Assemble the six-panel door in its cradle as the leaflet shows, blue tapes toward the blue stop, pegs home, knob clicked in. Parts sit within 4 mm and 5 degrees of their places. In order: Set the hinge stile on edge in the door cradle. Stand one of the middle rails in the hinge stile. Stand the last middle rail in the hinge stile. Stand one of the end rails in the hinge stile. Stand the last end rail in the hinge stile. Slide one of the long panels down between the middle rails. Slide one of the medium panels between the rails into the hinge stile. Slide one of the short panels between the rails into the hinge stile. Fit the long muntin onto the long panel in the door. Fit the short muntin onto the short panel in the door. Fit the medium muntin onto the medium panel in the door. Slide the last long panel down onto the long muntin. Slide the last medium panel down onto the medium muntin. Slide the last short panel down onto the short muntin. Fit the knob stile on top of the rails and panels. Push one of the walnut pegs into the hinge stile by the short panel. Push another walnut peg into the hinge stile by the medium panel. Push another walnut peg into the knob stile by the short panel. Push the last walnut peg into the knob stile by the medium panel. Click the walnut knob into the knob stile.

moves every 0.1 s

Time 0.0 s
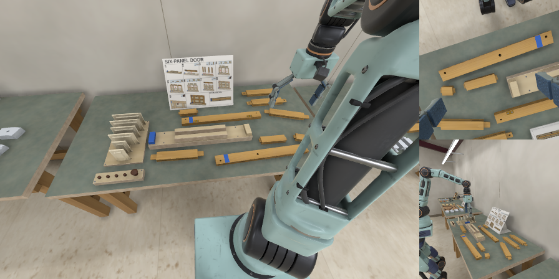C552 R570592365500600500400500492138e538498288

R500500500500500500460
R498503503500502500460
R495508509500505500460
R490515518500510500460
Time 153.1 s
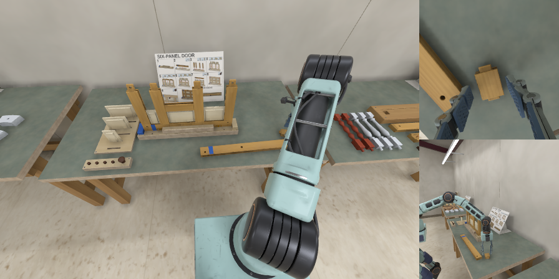C552 R605665401500600500522500597058e562549339

R500511500
R500507500
hold
hold
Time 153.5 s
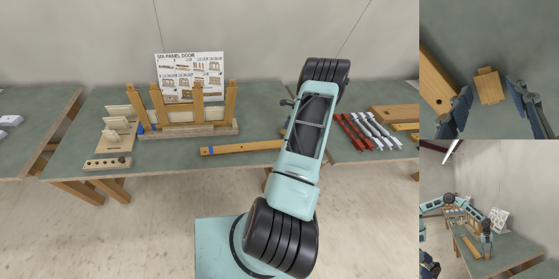C552 R605668401500600500522500597058e563551340

R500500500500500500470
R500500500
hold
hold
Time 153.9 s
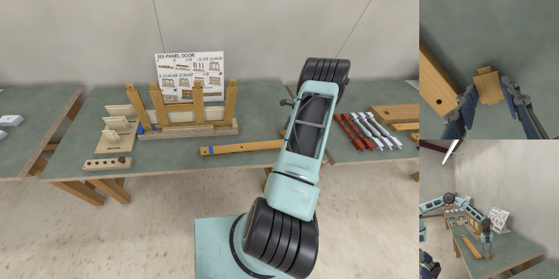C552 R605668401500600500522500597039e563551340

hold
hold
hold
hold
R500490500
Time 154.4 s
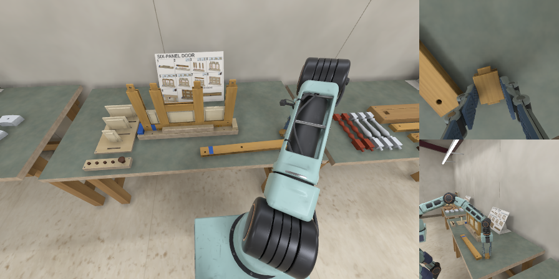C552 R605668401500600500522500597039e563551340

R500479500e501487494
R500469500
R500466500
R500470500
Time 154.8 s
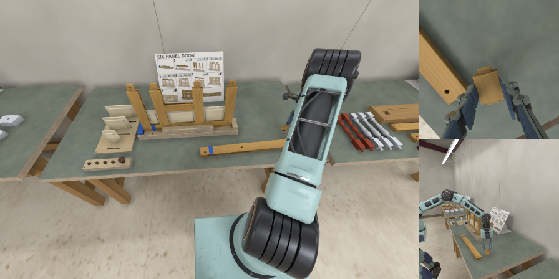C552 R605658401500600501522499597039e562544337

R500479500
R500490500
hold
R500500500
hold
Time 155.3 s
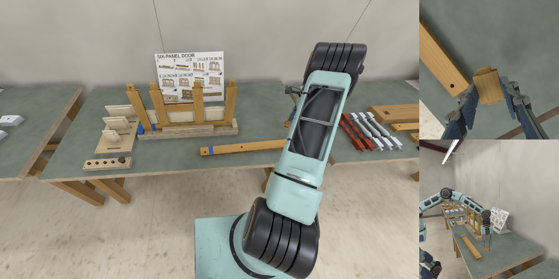C552 R605650401500600500522500597039e561542336

hold
B500504500
B500511500
B500519500
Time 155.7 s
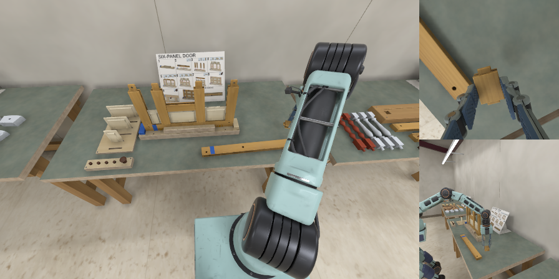C552 R604651401500600500522500597039e562542336

B500525500
B500529500
B500532500
B500532500
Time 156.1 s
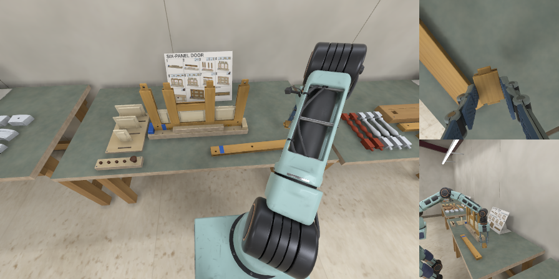C552 R605651401500600500522500597039e561542336

B500529500
B500524500
B500518500
B500511500
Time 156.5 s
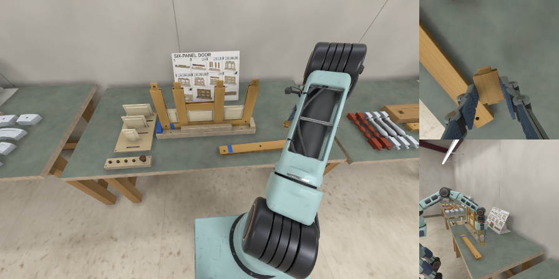C552 R605650401500600500522500597039e562542336

hold
hold
hold
hold
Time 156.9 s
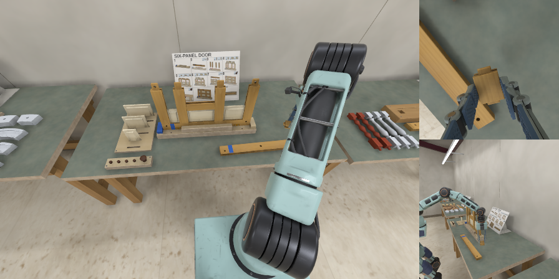C552 R605651401500600500522500597039e561542336

hold
R496492505501499500500
R490483510503499501500
R482471517506498501500
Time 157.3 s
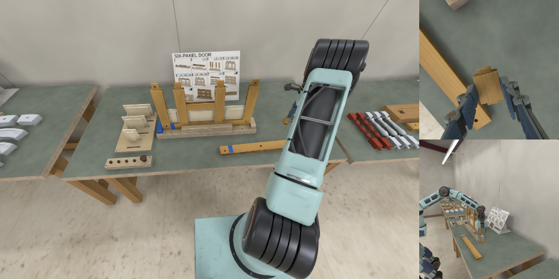C552 R602646404499600503521497598039e560540335

R477463522507498502500
R474458525508497502500
R472459525509497503500
R471458524510497503500
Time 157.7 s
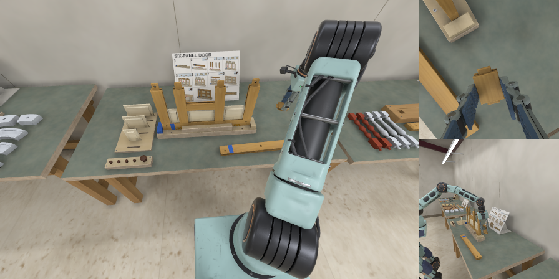C552 R592630413496599514518486597039e555531331

R470458523510496502500
R468460521509496502500
R467459521510496502500
R466460519511496502500
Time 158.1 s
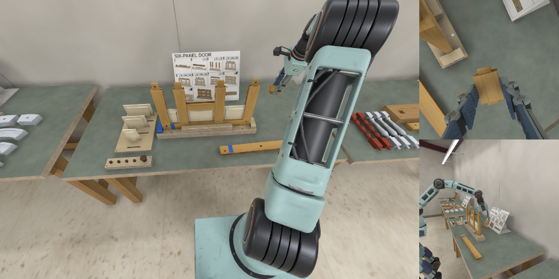C552 R576610424492595531512471595039e550522325

R464460517511495503500
R462461516511495502500
R462463514511496502500
R460464513512496502500
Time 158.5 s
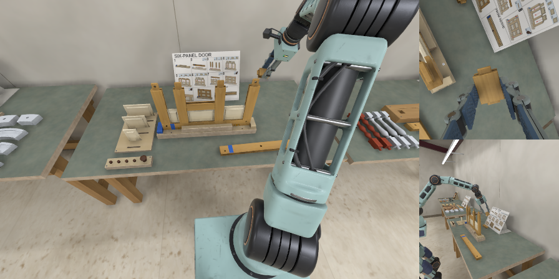C552 R559593430486588545507455589039e545514318

R459465511512496501500
R457465509512496501500
R454466507513495501500
R455469505513496501500
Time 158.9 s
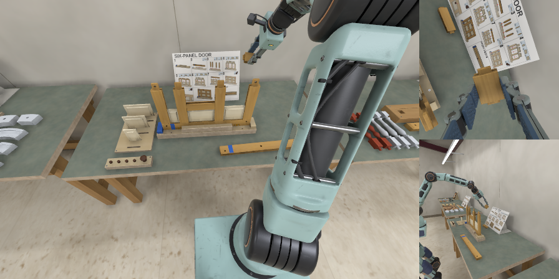C552 R540578434482578560502439579039e539507309

R453471503513496500500
R451473500513496500500
R450474498513497500500
R450478495513497499500
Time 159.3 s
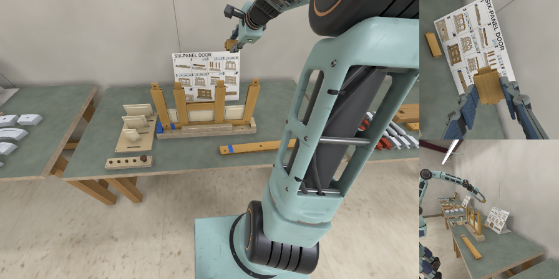C552 R522568434479566572499426568039e533502298

R449481493514498499500
R448485491514499499500
R447487488514499499500
R452492487513500499500
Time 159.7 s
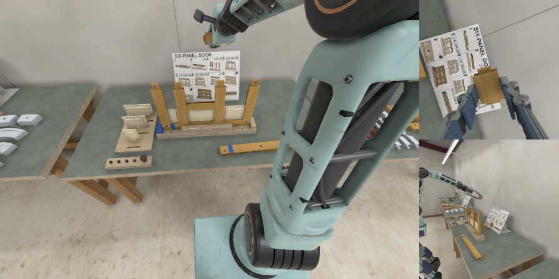C552 R497561429479548585496413549039e528498289

R457496486511500499500
R456499484511500499500
R454504481513502499500e481500494
R453510477514503499500
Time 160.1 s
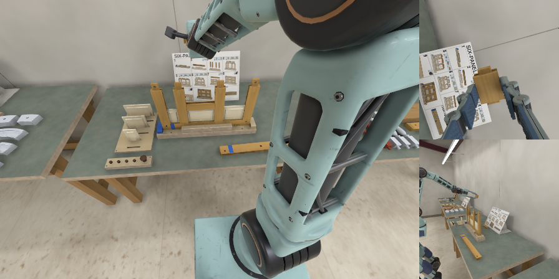C552 R477561421481532593496405532039e521497285

R453515475514503499500
R458520474513504500500
R462525473512504501500
R466531471512504501500
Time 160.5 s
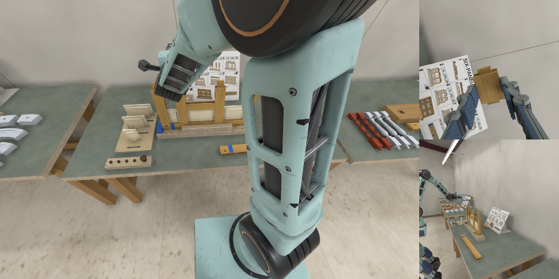C552 R460571409487514598497401514039e511500291

R471536472511504502500
R477538475509504502500
R484536480507503502500
R491530487505502502500
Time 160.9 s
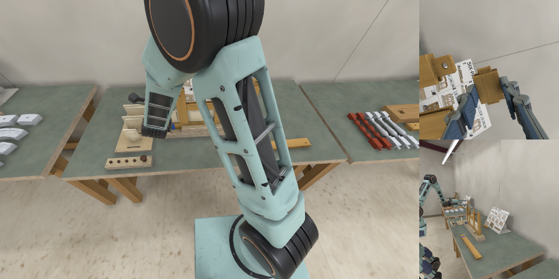C552 R451585400491503600500400503039e495510302

R496523493
R499515498501500500500
hold
hold
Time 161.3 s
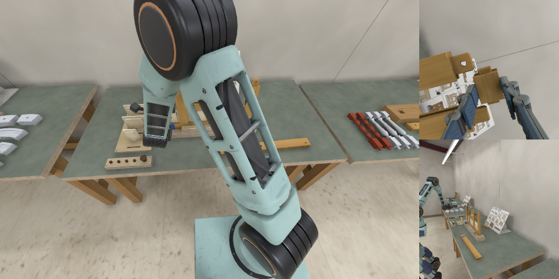C552 R450592398492500600500400500039e490515306

R500500500
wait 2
R500501501
R500502502
R500503501500500499500
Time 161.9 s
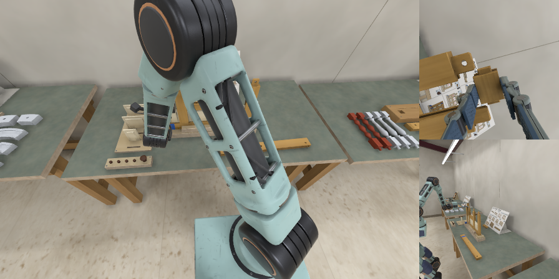C552 R450593399492500600500400500039e490515307

R500504500500500498500
R500504500500500498500
R500504500500500498500
R500505500500500497500
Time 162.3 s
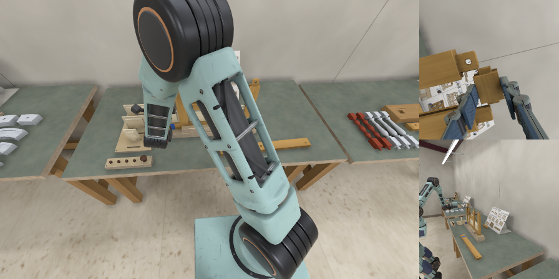C552 R450594399492500600498400500039e489516307

R500505500501500497500
R500505500501500497500
R500505500500500497500
R500505500500500498500
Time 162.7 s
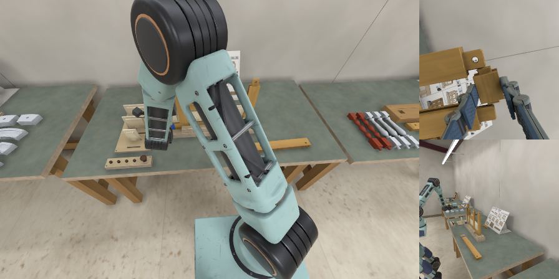C552 R450597399492500600493400499039e487518308

R500505500
R500505500500500499500
R500503500
R498501500
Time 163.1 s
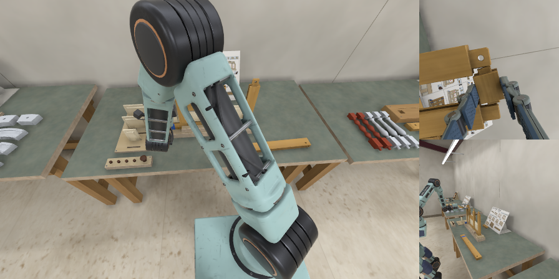C552 R450599399492500600491400499039e486519309

R497501500
hold
R500502500
R500503500500500501500
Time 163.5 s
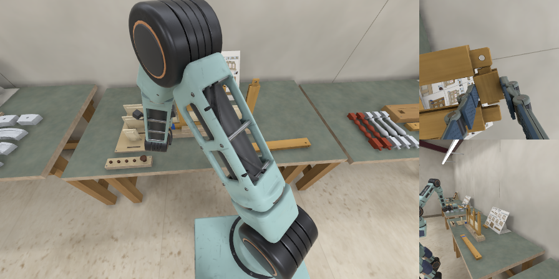C552 R449599399492500600491400499039e486520310

R501504500500500503500
R501505500500500504500
R502505500500500504500
R501504500500500503500
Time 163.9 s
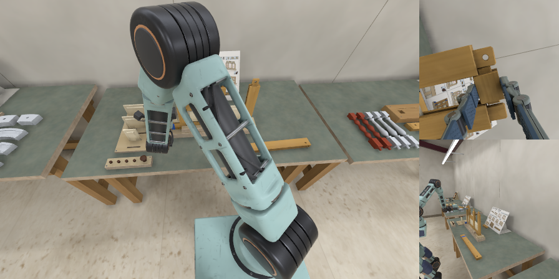C552 R450601399492500600496400499039e485521311

R501504500499500503500
R501503500
R501503500500500502500
hold
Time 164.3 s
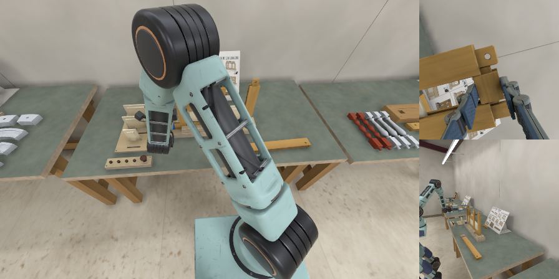C552 R450603399492500600500400500039e485522312

hold
hold
R500507500
R500515500
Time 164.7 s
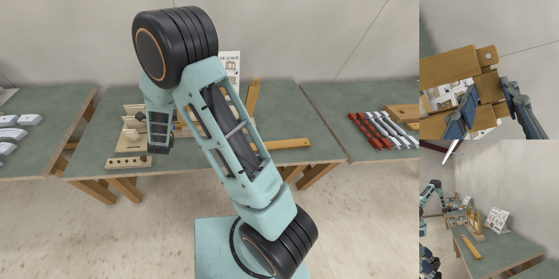C552 R450604399492500600501400500039e484523313

R499523500
R500528500
R500530500
R500529500
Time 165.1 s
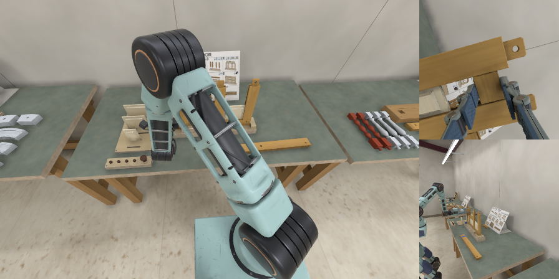C552 R450614399492500600500400500039e479532318

R500528499
R500527500
R500521500e490517505
R500515500
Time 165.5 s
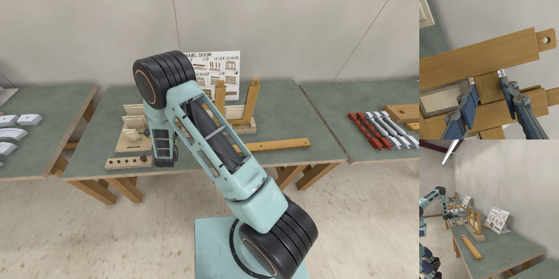C552 R450627399492500600501400500039e475542322

R500509499
R500505500499500500510
R500501500500500500508
R500499500
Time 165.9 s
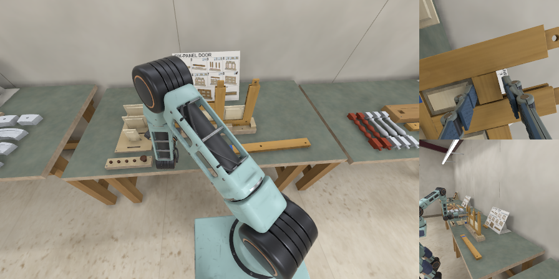C552 R450629399492500600500400500049e473544323

R500499500
hold
hold
hold
